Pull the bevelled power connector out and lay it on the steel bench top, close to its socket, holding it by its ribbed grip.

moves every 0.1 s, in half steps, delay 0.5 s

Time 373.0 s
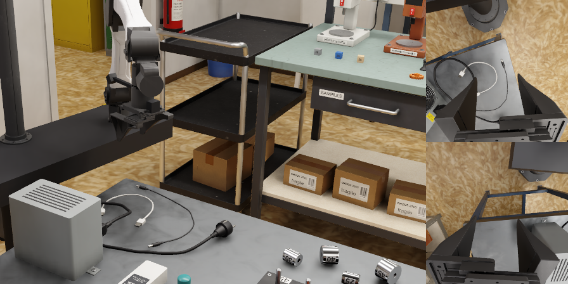C523 R351657526499600501564500577075 L452663628499600499564502577075

hold
L500504471488512499500
L501508427471532498500
L503510379453556493500
L504508335436578490500
L503504309425590487500
L502500302420596485500
L500498308419596483500
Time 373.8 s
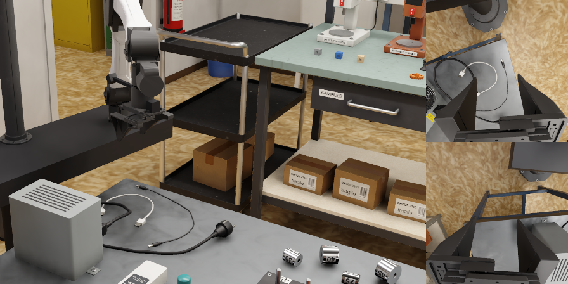C523 R351657526499600501564499577075 L452663628499600498565502576075

L497498311421596482471
L497502314421596482500
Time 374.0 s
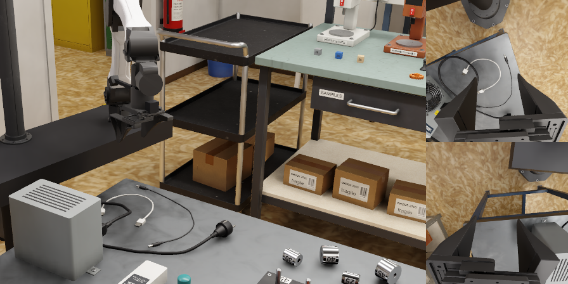C523 R351657526499600501564499577075 L452664621500599488574508566075

L494504317421596482500
L494506324421594482500
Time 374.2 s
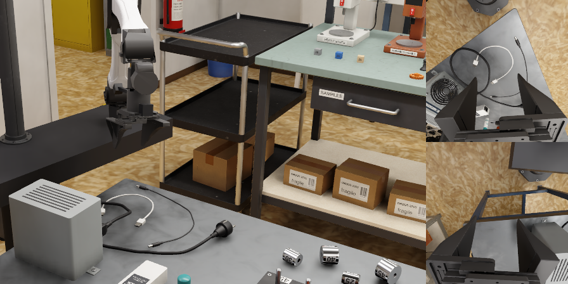C523 R351657526499600501564499577075 L452664612499597477583514554075

L497506334423590481500
L498508344425586482500
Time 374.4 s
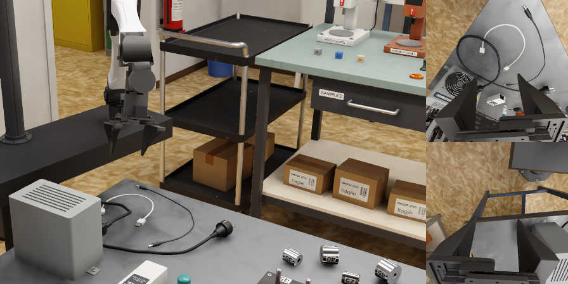C523 R351657526499600501564499577075 L452664601496592462592518534075

L495516359431578484500
L492526384443564487500
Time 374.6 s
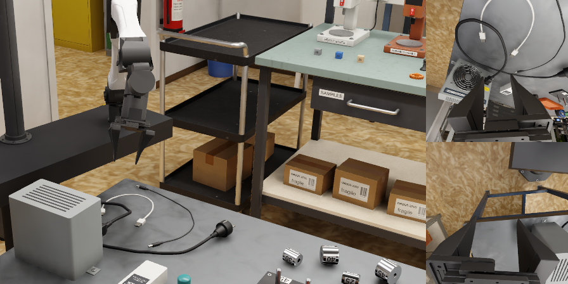C523 R351657526499600501564499577075 L452665588488584447598519508046

L490536412458548491500
L490534441
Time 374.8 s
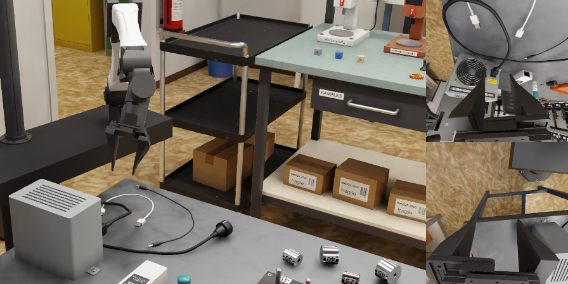C523 R351657526499600501564499577075 L452667578480576439598515487046

L492520460481522498500
L494506469
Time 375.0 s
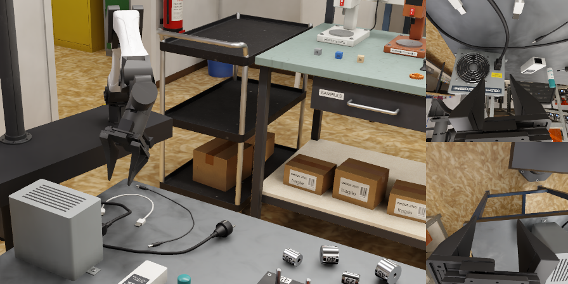C523 R351657526499600501564499577075 L451668571473570434596511473046

L497496475488510499500
hold
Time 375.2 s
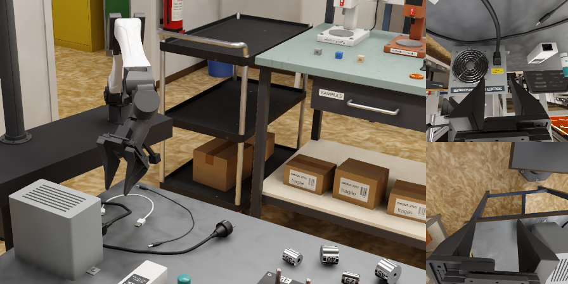C523 R351657526499600501564499577075 L451671563464562430590504457046

L494510474493502499500
L485532463498492501500
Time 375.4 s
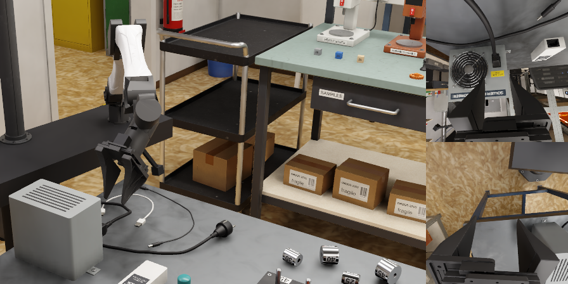C523 R351657526499600501564499577075 L450674561461560430588502453046

L474552450500488500500
L468570437501488502500
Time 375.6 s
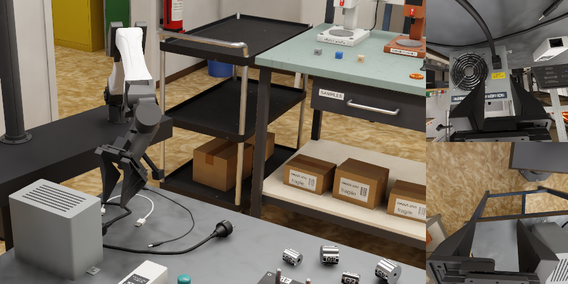C523 R351657526499600501564499577075 L450674560460559430587501451046

L460578435
L464576437501492502500
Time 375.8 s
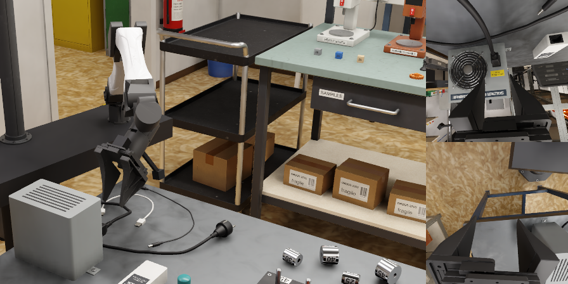C523 R351657526499600501564500577075 L450673559459558430587500450046

L474562446
L484546457
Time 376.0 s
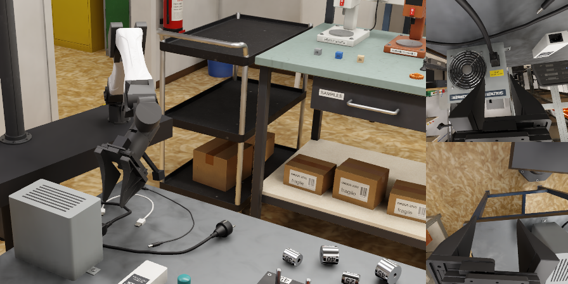C523 R351657526499600501564499577075 L449674558460558429587500450046

L493530466
hold
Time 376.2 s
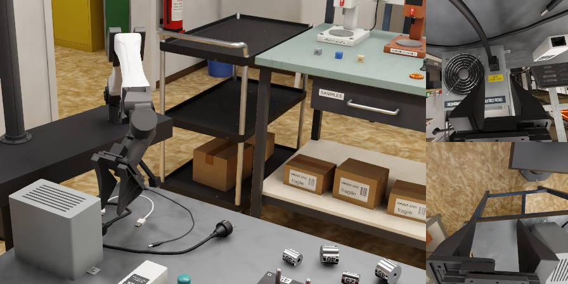C523 R351657526499600501564499577075 L447678555461558429588500452046

hold
hold
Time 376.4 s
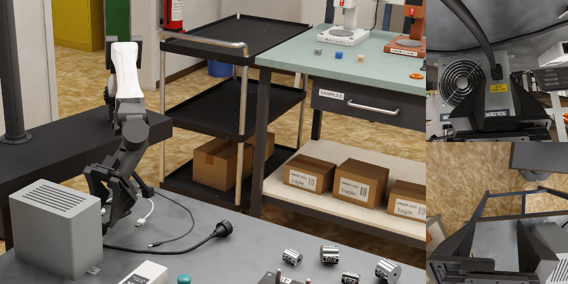C523 R351657526499600501564499577075 L443684551461559429588502452046

L499510485498498501460
L498512486498498501460
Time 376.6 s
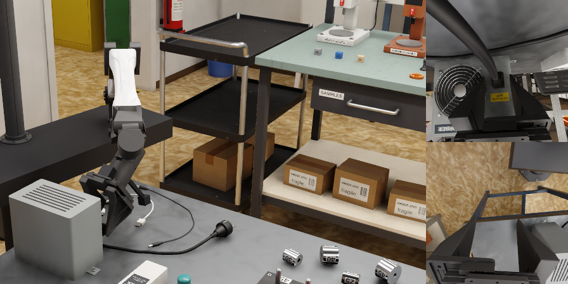C523 R351657526499600501564499577075 L442687549461559429588502453046

L499512487500498500463
hold
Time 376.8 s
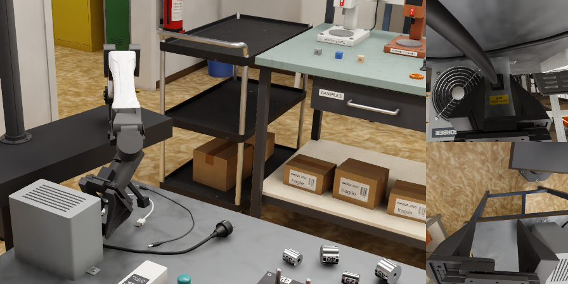C523 R351657526499600501564499577075 L442688549462559429589502454046

hold
L511508510507496501500
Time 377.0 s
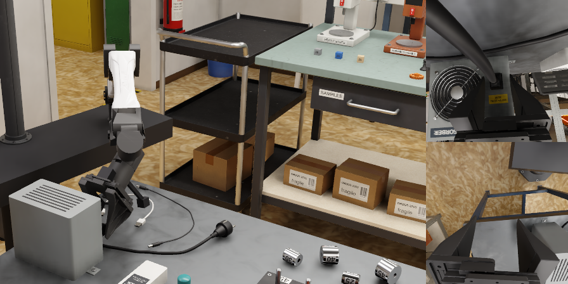C523 R351657526499600501564499577075 L442687548462558428589502454046

L527502549523492507500
L538498581536490512500
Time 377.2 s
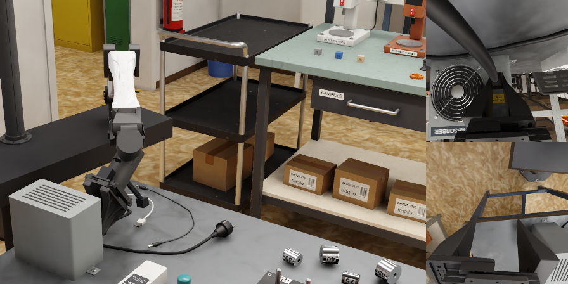C523 R351657526499600501564499577075 L441687548461558429589502454018

L544496608547486515500
L551496627555484518500
L555496640563482521500
L555496644564482523500
L555496644
hold
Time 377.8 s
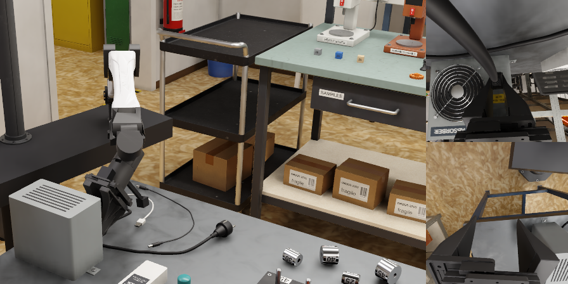C523 R351657526499600501564499577075 L443687549461559429589503454018

hold
hold
hold
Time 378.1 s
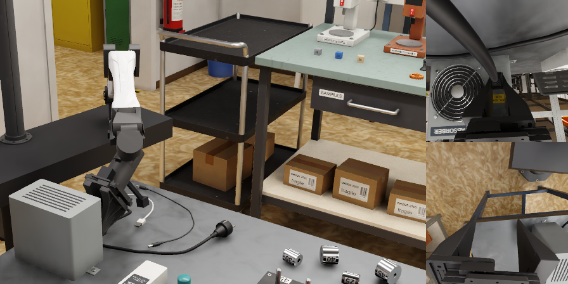C523 R351657526499600501564499577075 L443687550462560430589504455018

hold
hold
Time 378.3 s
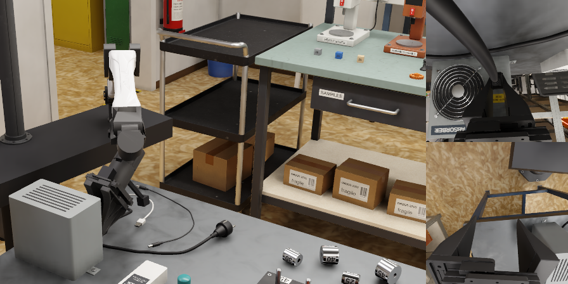C523 R351657526499600501564499577075 L444687550462561430589505455018

hold
hold
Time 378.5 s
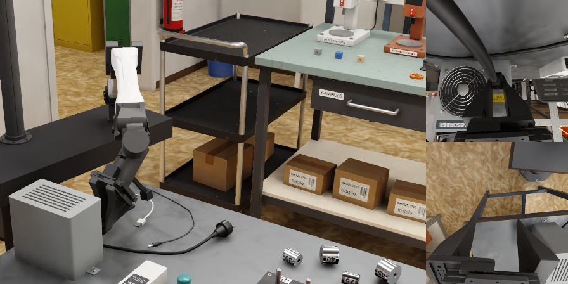C523 R351657526499600501564499577075 L446688557461567437590513457018

L500464500490504498500
L516462492481508491500
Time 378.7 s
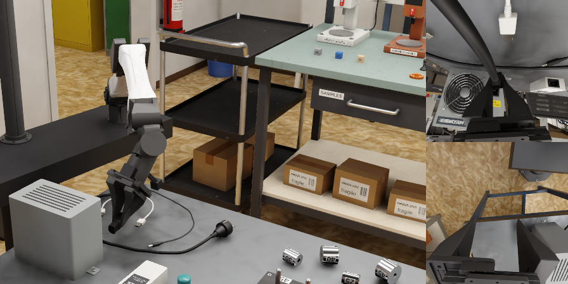C523 R351657526499600501564499577075 L453690565462573443591521465018

L533456485471514485500
L550452470461518478500
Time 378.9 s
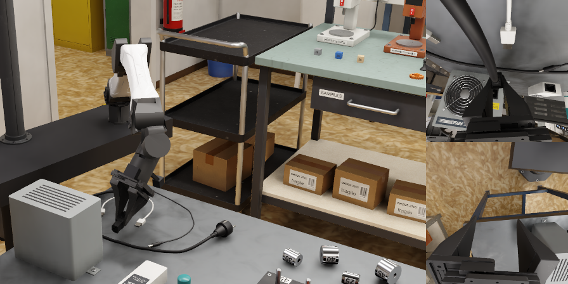C523 R351657526499600501564500577075 L452690567461574445591522465018

L563456459452520474500
L574472461450520473500
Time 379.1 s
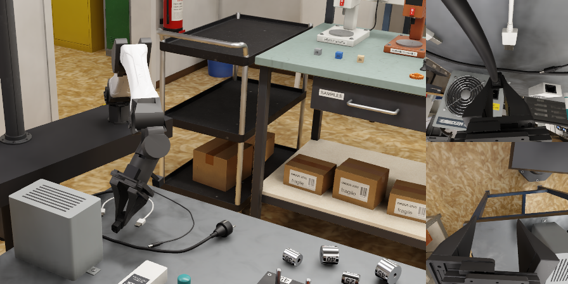C523 R351657526499600501564499577075 L452691567461574445591522466018

L562514477460516477500
L542554496472514482500
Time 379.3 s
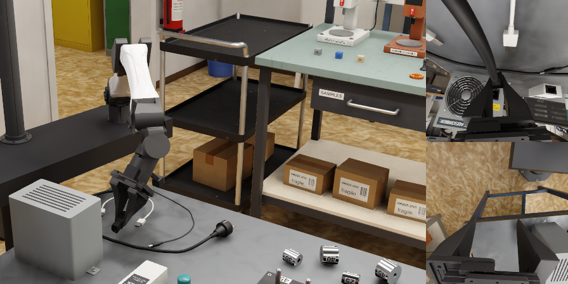C523 R351657526499600501564500577075 L452691568461574446591522465018

L518562505484510490500
L502556508492508497500
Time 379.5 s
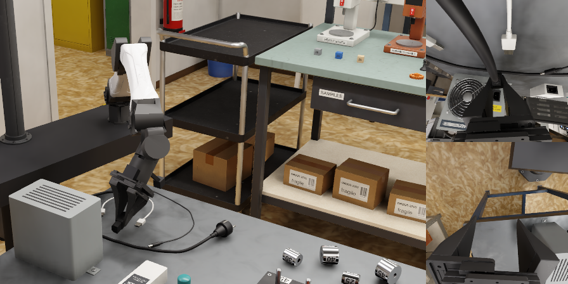C523 R351657526499600501564499577075 L453692568462574444591519462018

L498544505
hold
